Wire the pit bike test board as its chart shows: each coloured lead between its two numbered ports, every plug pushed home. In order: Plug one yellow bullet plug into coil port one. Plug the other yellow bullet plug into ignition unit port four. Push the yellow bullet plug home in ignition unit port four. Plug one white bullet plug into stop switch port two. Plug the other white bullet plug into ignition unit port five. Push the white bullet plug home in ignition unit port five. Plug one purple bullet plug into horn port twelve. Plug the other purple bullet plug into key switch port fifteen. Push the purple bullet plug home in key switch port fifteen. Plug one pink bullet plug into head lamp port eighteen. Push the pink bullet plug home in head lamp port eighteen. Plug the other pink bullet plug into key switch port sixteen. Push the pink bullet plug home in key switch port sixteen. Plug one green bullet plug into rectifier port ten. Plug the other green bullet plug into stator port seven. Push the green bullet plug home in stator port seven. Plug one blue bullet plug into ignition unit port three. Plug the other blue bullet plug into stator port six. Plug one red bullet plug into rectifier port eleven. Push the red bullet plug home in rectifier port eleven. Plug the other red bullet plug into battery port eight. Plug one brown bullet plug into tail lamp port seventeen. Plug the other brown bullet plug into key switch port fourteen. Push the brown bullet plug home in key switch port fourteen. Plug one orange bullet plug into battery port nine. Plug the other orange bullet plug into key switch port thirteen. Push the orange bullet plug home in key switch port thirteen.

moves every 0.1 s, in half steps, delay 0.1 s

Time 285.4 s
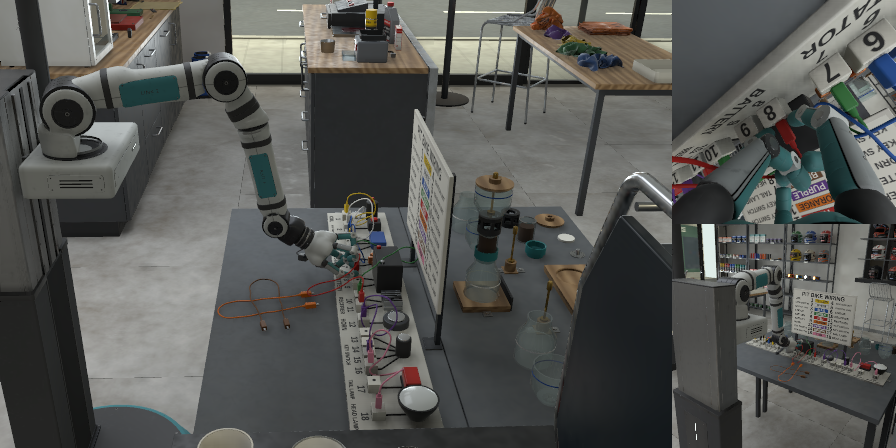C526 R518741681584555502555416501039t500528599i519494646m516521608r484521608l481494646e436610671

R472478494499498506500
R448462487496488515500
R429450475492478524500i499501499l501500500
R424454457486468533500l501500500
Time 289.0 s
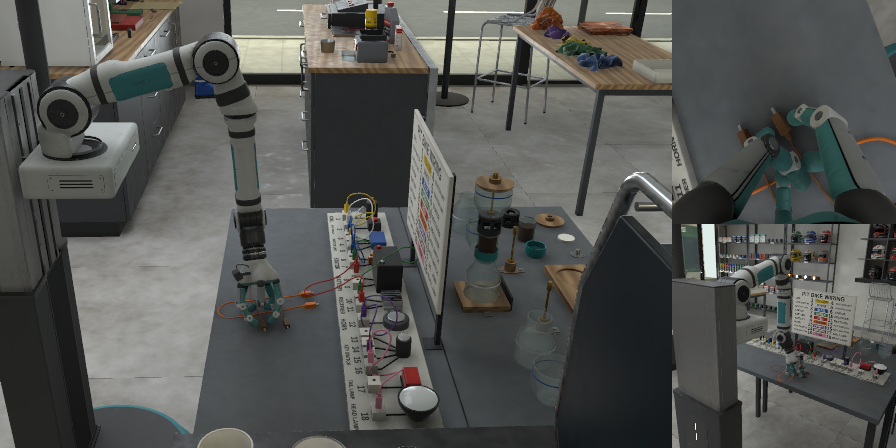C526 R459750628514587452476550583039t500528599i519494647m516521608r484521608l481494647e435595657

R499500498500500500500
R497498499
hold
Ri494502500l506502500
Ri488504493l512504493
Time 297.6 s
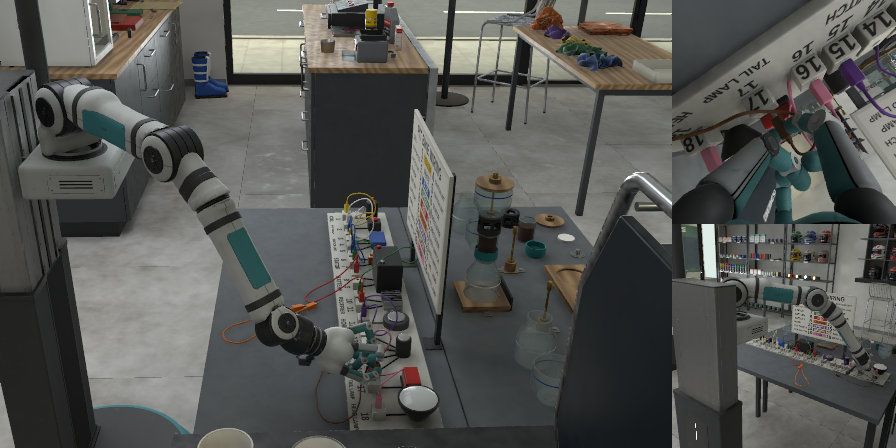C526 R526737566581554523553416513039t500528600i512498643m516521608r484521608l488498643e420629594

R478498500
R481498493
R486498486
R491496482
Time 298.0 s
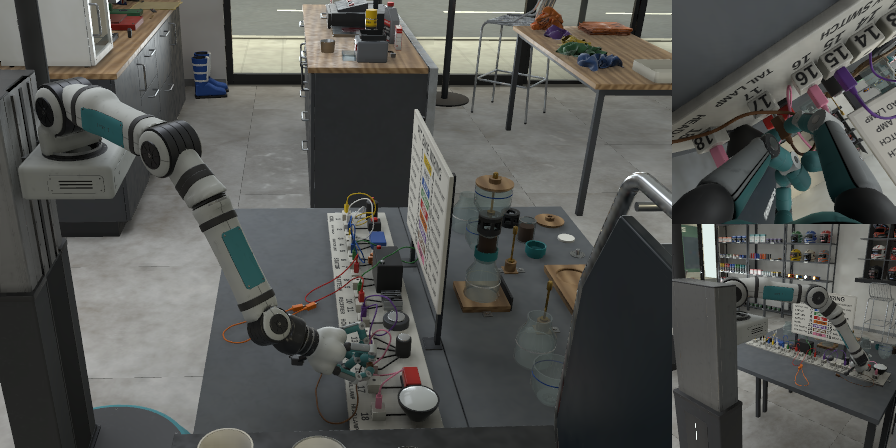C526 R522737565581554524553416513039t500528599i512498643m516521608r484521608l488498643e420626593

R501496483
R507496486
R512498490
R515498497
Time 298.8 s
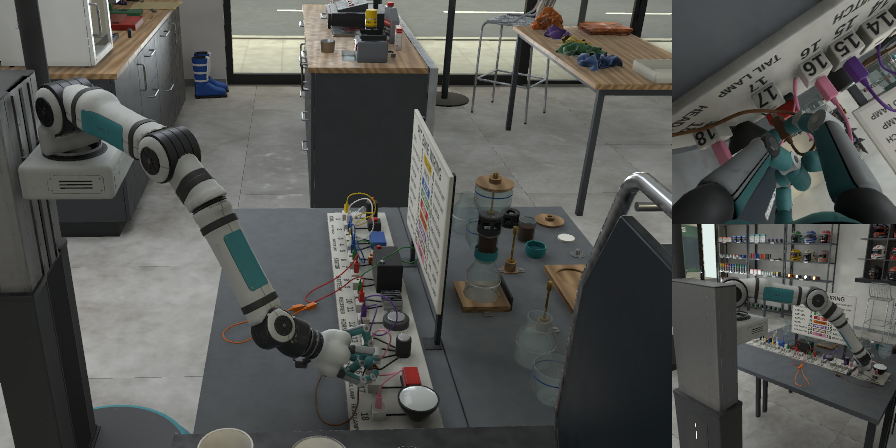C526 R524737563581554524553416513039t500528600i512498643m516521608r484521608l488498643e419629593

R498502501
R497508502
R497510502
R498510501
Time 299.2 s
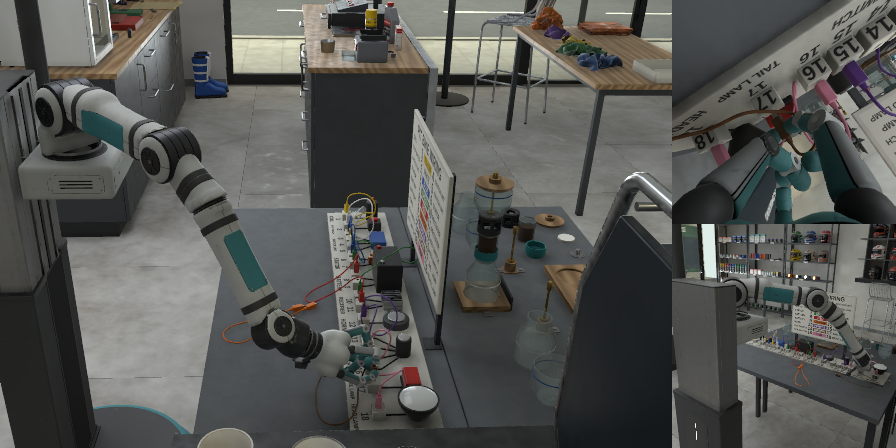C526 R524738564581554524553416513039t500528599i512498643m516521608r484521608l488498643e419629593

R498512501
R497512502
R497510502
hold
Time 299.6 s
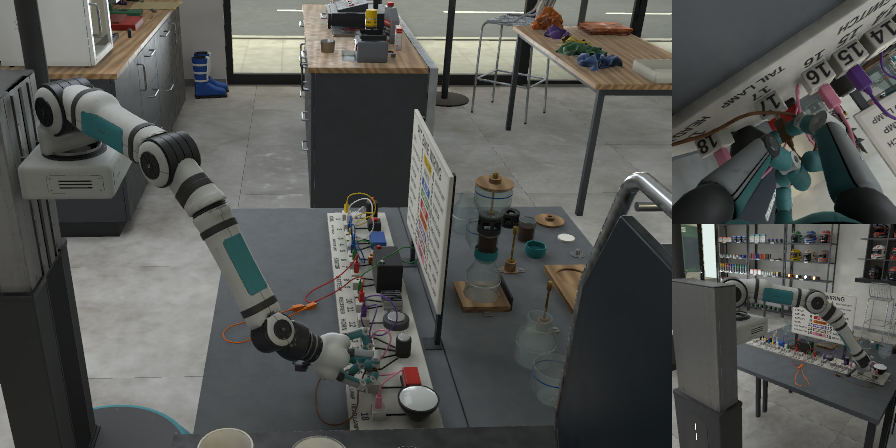C526 R524739563581554524552416513039t500528600i511501642m516521608r484521608l488501642e419632593

hold
hold
R499504506
R500504507501502502500
R499508510501514502500
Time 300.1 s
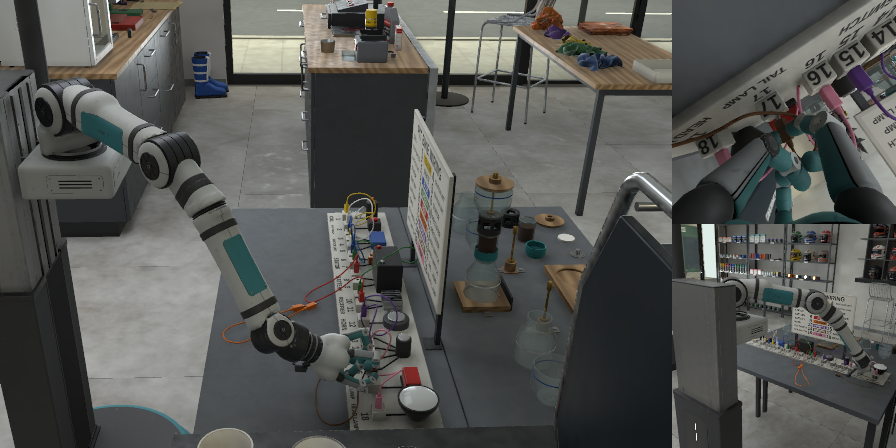C526 R524739564581554523552416513039t500528599i511501642m516521608r484521608l488501642e419631593

R499512510500526500500
R498512511500530500500
R497512509500532500500
R497512509501536502500
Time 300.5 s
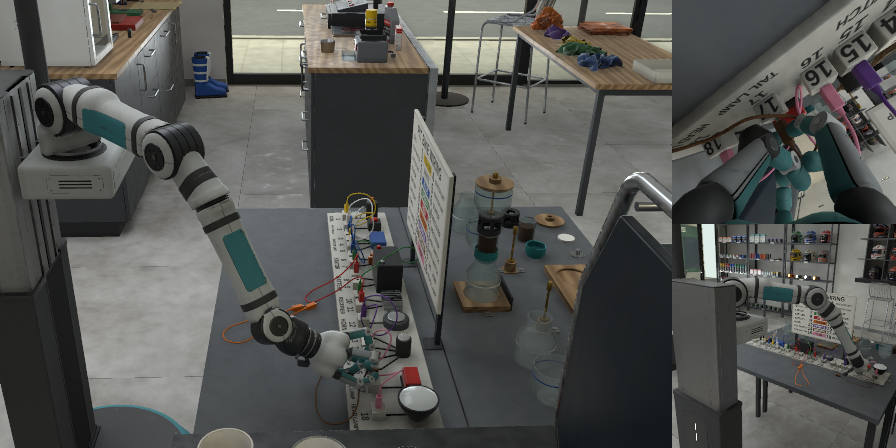C526 R525740564584553511553416504038t500528600i511502641m516521608r484521608l487502642e422627595

R498512508501536502500
R498512508499534503500
R497512509499528503500
R494512506499512503500
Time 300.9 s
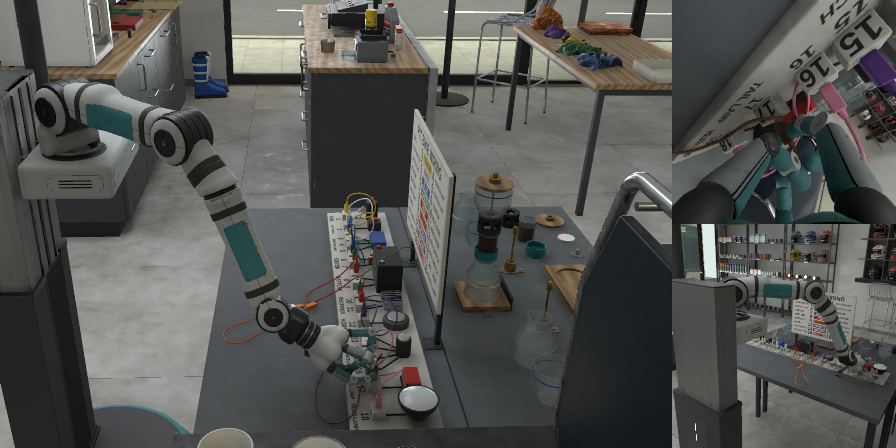C526 R525740564584553490553415490039t500528599i511502641m516521608r484521608l487503642e425622601

R496512501501492502500
R498508497500476500500
R498506497500466500500
R498508497501462502500
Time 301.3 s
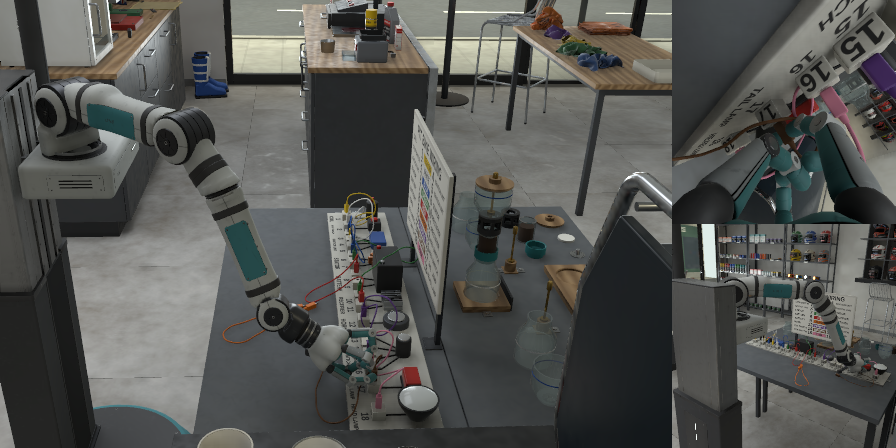C526 R524741565584554492553416492038t500528600i511502641m516521608r484521608l487503642e425622600

R498508497501462502500
R499510498500462500500
R499512498500464500500
R497514502501482502500
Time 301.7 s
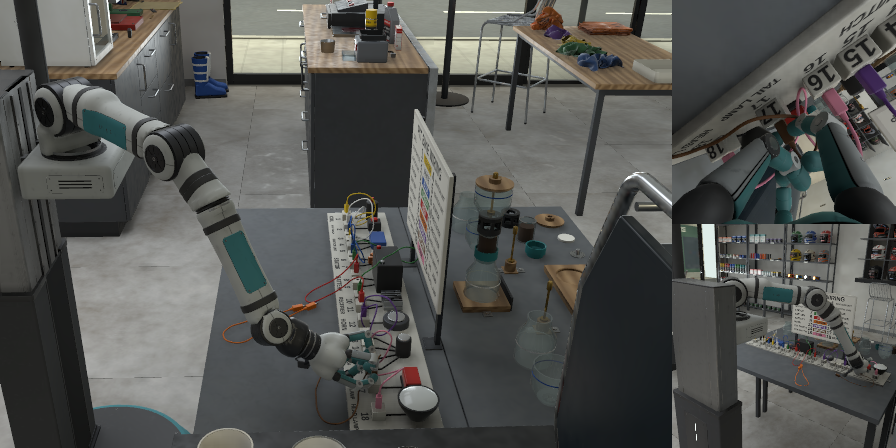C526 R524741564583553515553415507039t500528599i513503642m516521608r484521608l489502641e421630595

R496512505501502502500
R498506508501516502500
R498502508501522502500
R498498508498524501500
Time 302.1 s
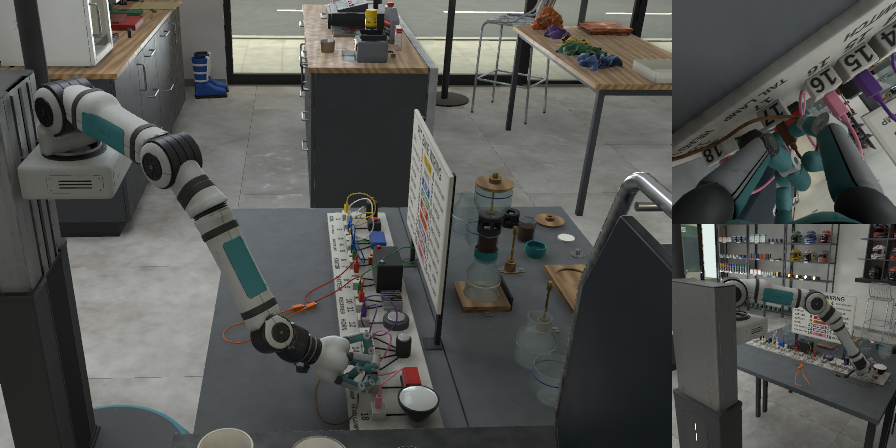C526 R524742564583554515553416507039t500528600i513504642m516521608r484521608l489502641e421629595

R497496507498522501500
R497496507501514502500
hold
hold
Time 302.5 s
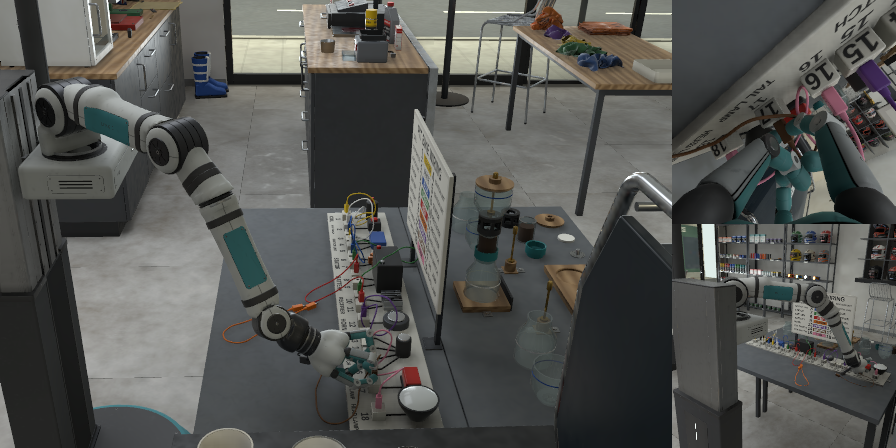C526 R524741564584554505554416500039t500528599i512500642m516521608r484521608l488500643e423625597

hold
Ri506498500l494498500
Ri505497500l495497500
Ri505497500l495497500
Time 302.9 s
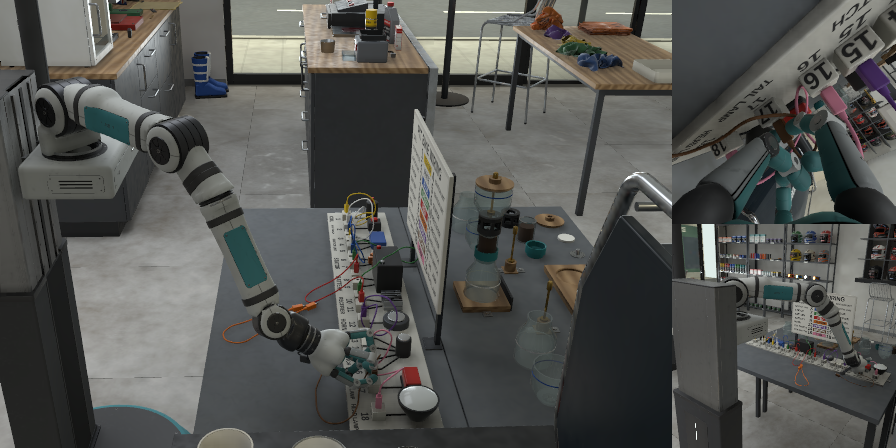C526 R524741565584554505554416500039t500528600i514499642m516521608r484521608l484498643e423625597

Ri506497500l495497500
Ri507497502l494497501
Ri504497504l497497503
Ri499498502l501499502
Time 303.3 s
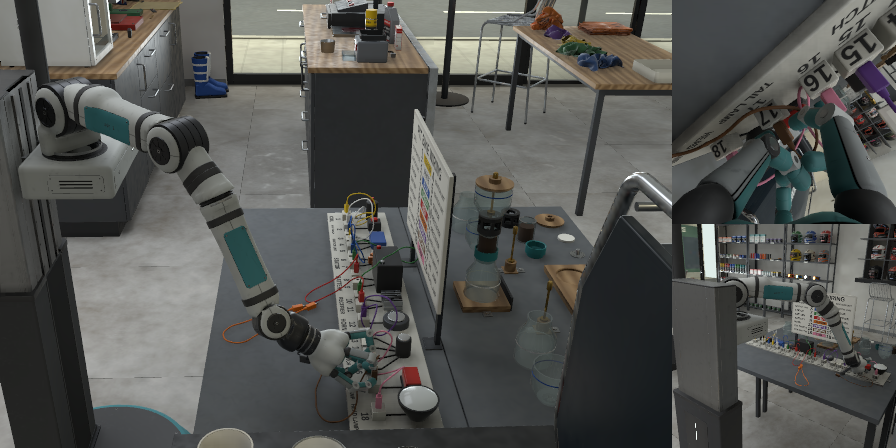C526 R524741565584554505554416500039t500528599i520496642m516521608r484521608l479495643e423625597

R498498501i498499502
Ri499499502l502500501
Rl500499502
hold
hold
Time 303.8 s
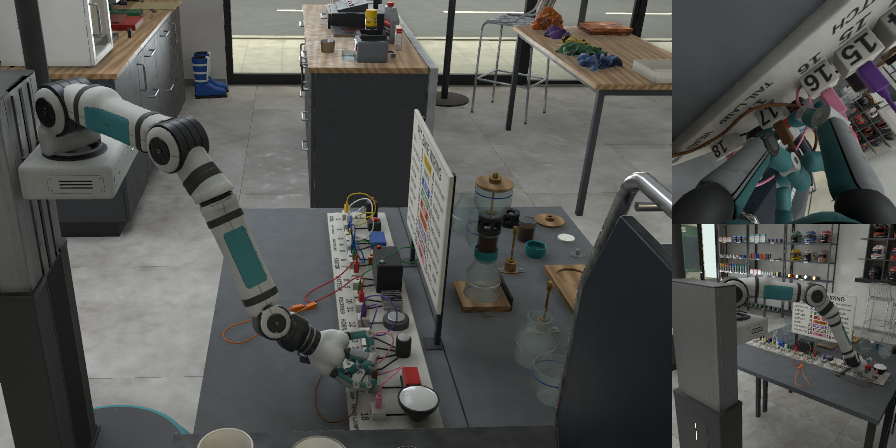C526 R524741565584554505554416500039t500528599i519495646m516521608r484521608l481494646e423625597

R488490501501502502500l500498501
R477480501504504502500l500497502
R464470500515506504500l500499501
R457466500532510508500l500501500
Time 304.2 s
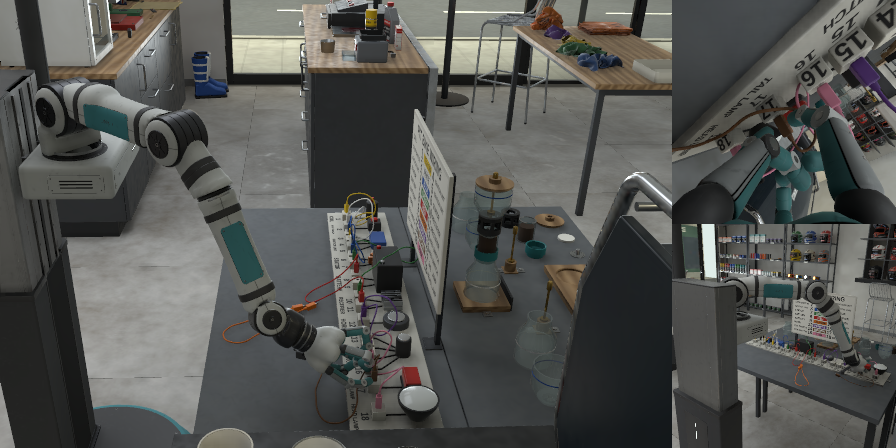C526 R520738565583556505556417494039t500528599i519494646m516521608r484521608l480492648e422619596

R463470498546516508500
R469480501554518510500l500501499
R474486505558518512500
R476490507558516515500
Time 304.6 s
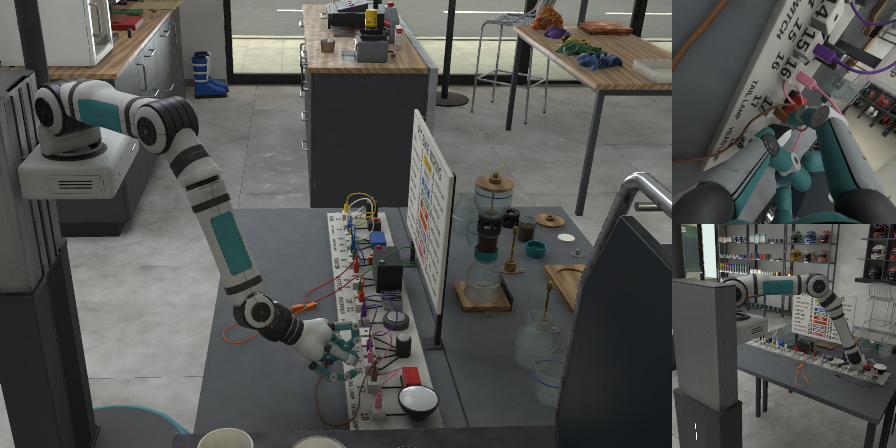C526 R513734565580558515558429461039t500528599i519494646m516521608r484521608l481494647e419614593

R478494510557516517500
R479498512556516523500
R483498514554516527500
R483498514550516529500
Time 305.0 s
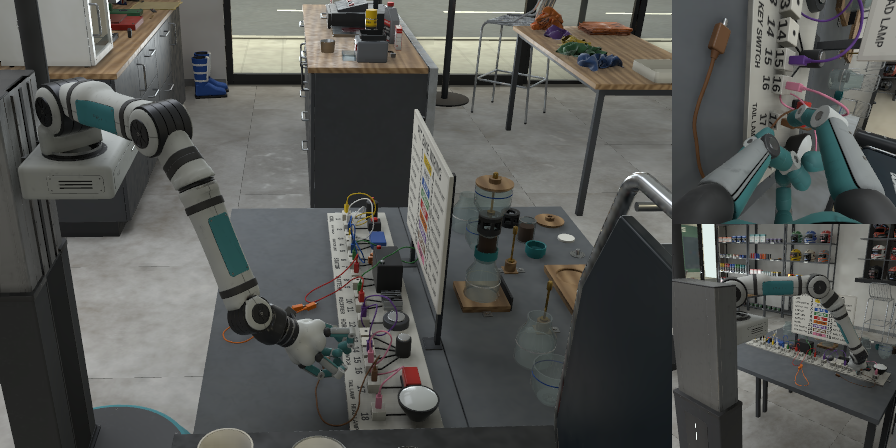C526 R509733567574560530560462430038t500528600i519494646m516521608r484521608l481494647e417614590

R483498514546518534500
R483498511544518538500
R483498514541520540500
R483498514538520542500
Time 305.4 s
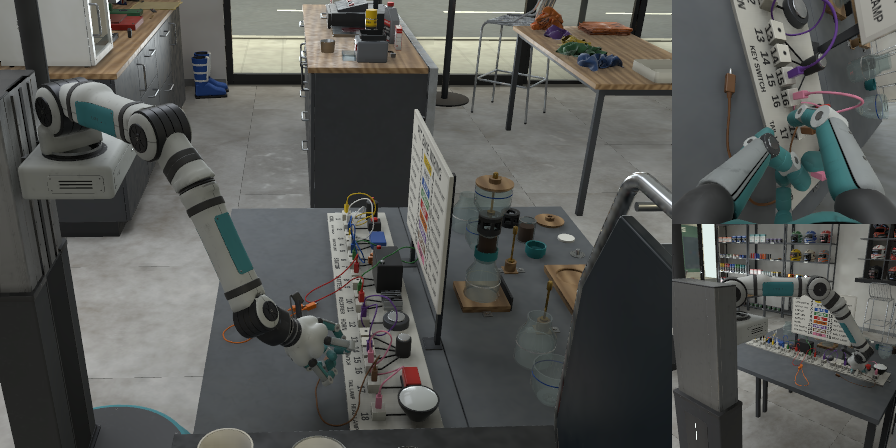C526 R505734570562566543554504416039t500528599i519494646m516521608r484521608l481494647e416616589

R484498515533522546500
R482500517529524551500
R483500518524524551500
R483504518519526554500
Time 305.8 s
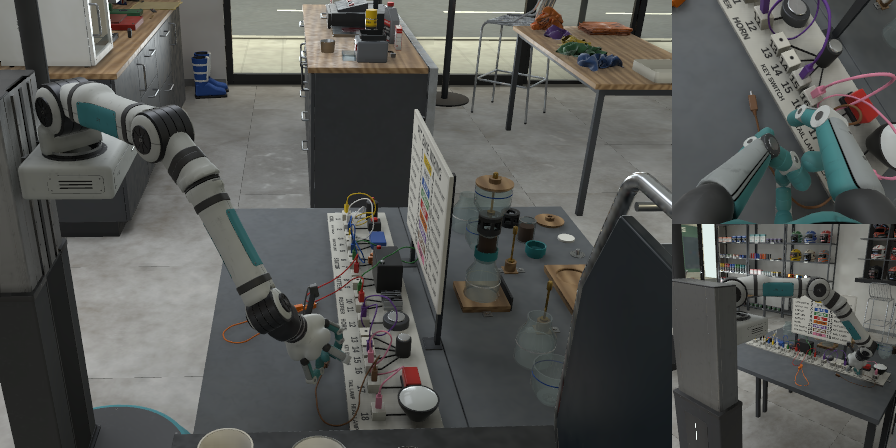C526 R501734573544574550530540414038t500528600i519494646m516521608r484521608l481494647e417617590

R484508515515528555500
R486512514508528552500
R487514513503524544500
R491514511500520536500
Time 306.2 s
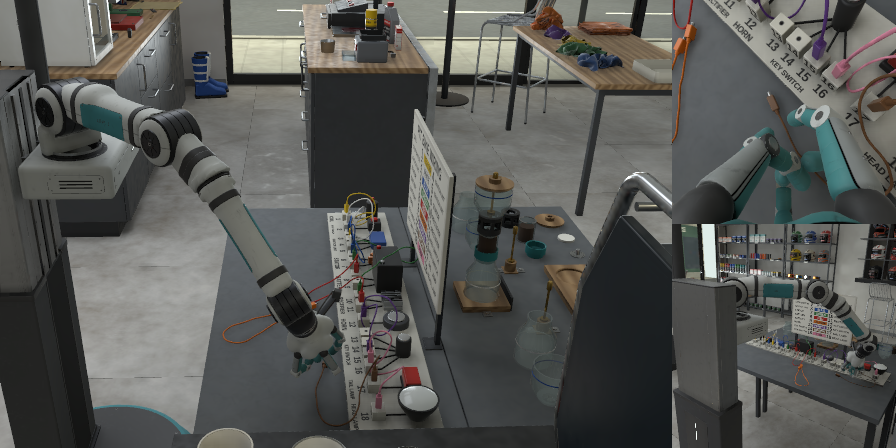C526 R497738576521584550490552415039t500528599i519494646m516521608r484521608l481494647e421621594

R496508508499514524500
R496506505498508516500
hold
hold
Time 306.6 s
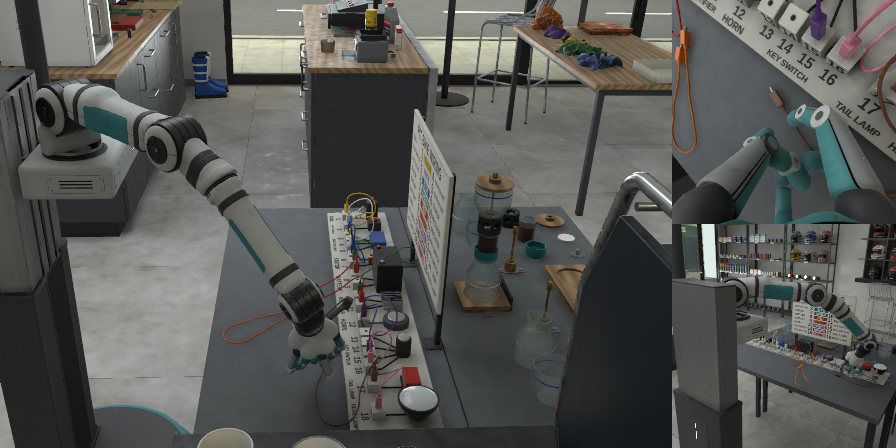C526 R496740577513587548477550416039t500528600i519494646m516521608r484521608l481494647e422624596

hold
R502504513
R505514526
R508524538
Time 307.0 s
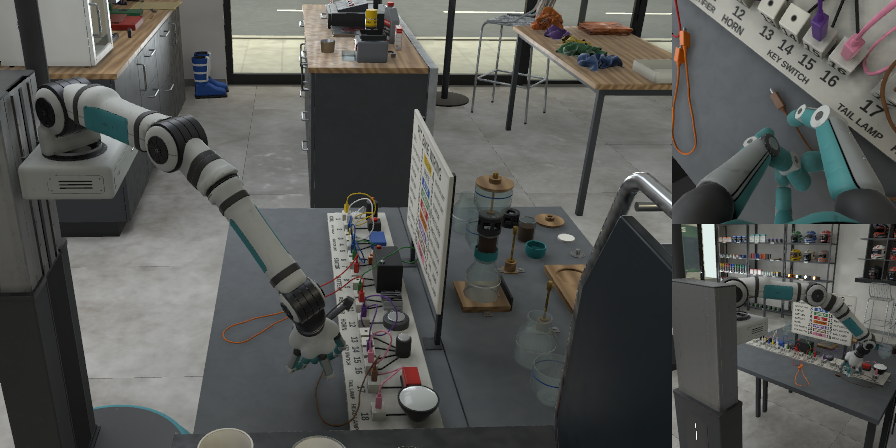C526 R497741579513587548477550416039t500528599i519494646m516521608r484521608l481494647e422624596

R510532541
R507534532502502499500
R503530519
R499522510500500500500
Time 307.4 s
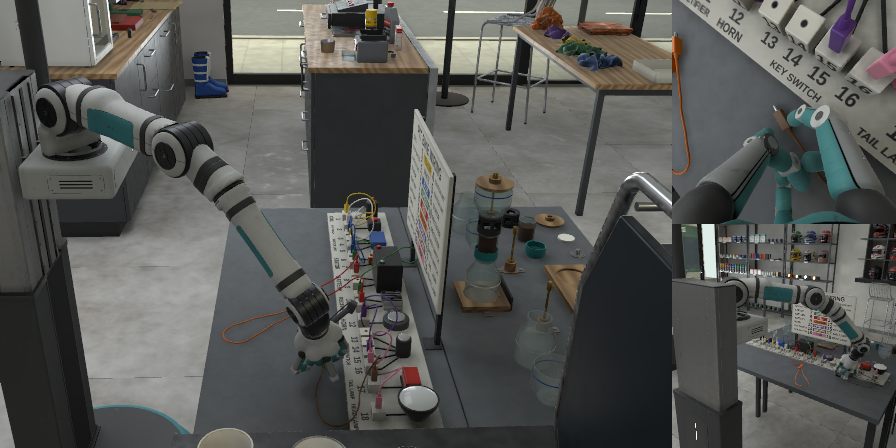C526 R499748586514586548477550417039t500528599i519494646m516521608r484521608l481494647e424628599

R499514506
hold
hold
hold
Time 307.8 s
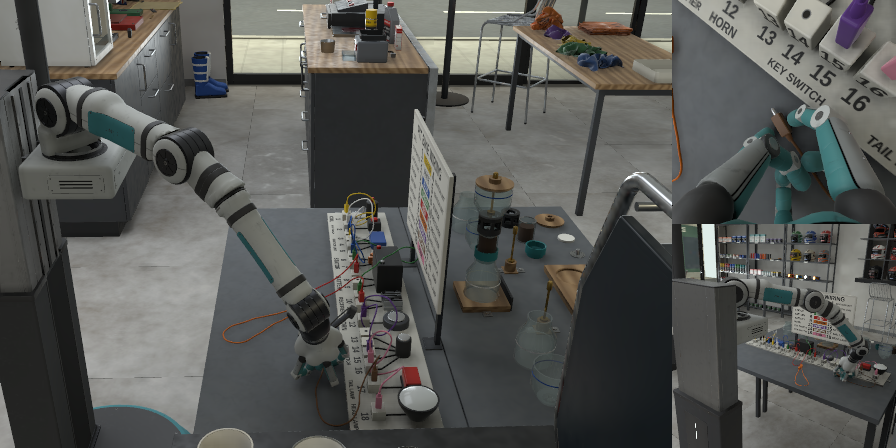C526 R499751587513587548477550417039t500528599i519494646m516521608r484521608l481494647e424632600

hold
Ri494502500l506502500
Ri488504493l512504493
Ri488504493l512504493
Ri488503493l512504493
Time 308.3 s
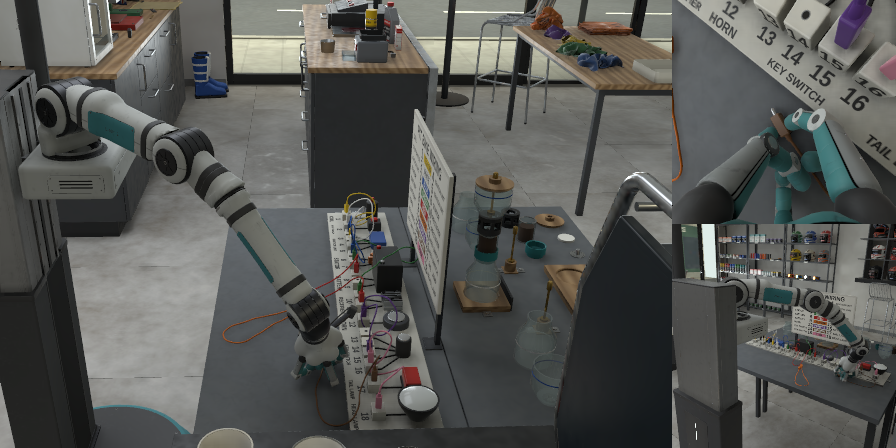C526 R499751587513587548477550417039t500528599i512497644m516521608r484521608l487496644e424632600

Ri488502492l512503492
Ri488500492l512502492
Rl512501492
Rl512500493
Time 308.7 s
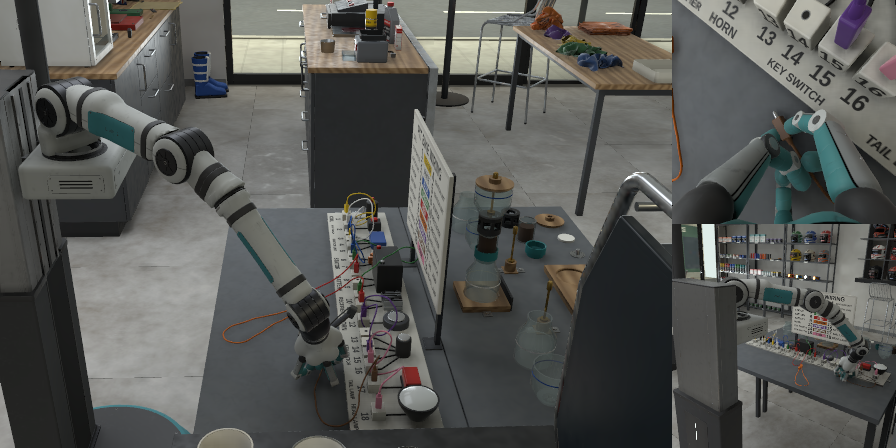C526 R499751587513587548477550417039t500528599i511498642m516521608r484521608l488498643e424632600

hold
hold
R498484501
R498468501497498499500
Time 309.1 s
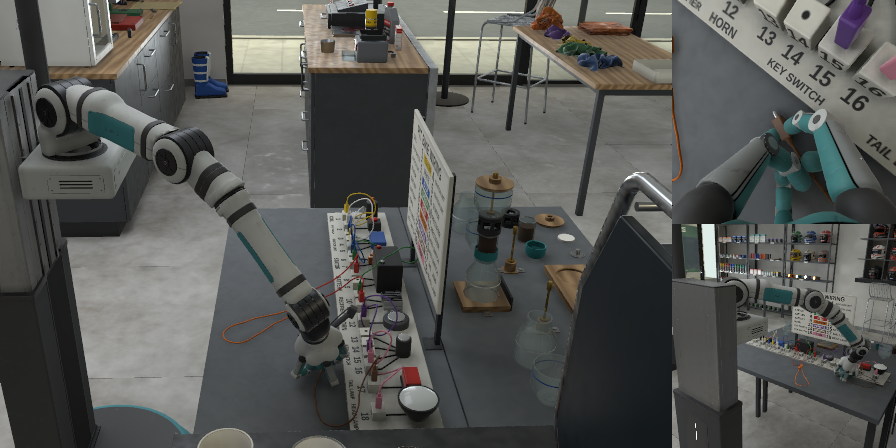C526 R499751587513587548477550417039t500528599i511498642m516521608r484521608l488498643e424632600

R498456501489494495500
R498452504480488492500
R498448508472482487500
R498446511468478485500
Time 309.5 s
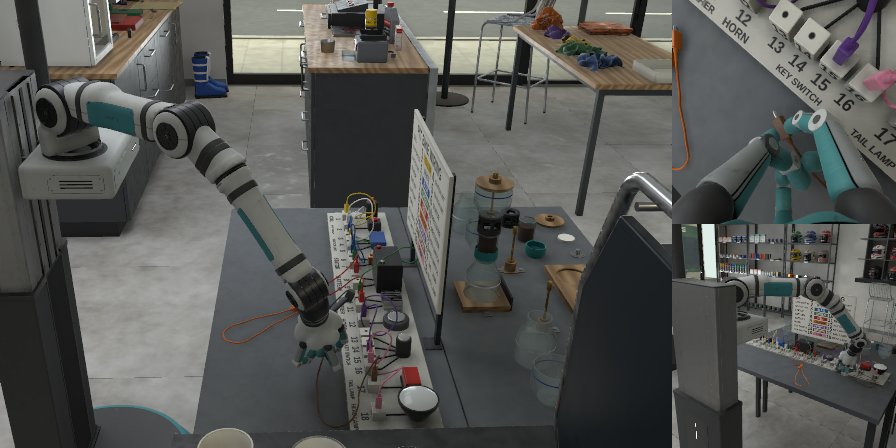C526 R499742587515591540485542410038t500528600i511498642m516521608r484521608l488497643e426618601

R499446513463474484500
R498446516459472482500
R498448518458468480500
R498450518456466481500
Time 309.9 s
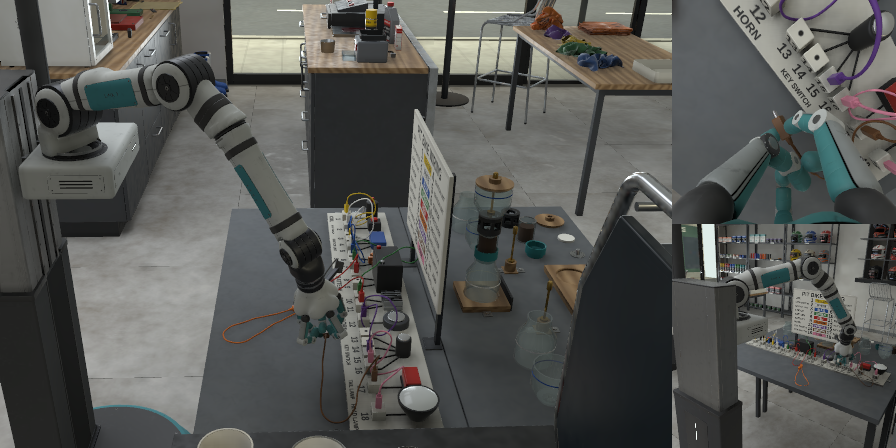C526 R499729589524596514512511401039t500528599i511498642m516521608r484521608l488497643e425591611

R499452520456464481500
R498454523456464481500
R497462528457464483500
R500474533457462483500
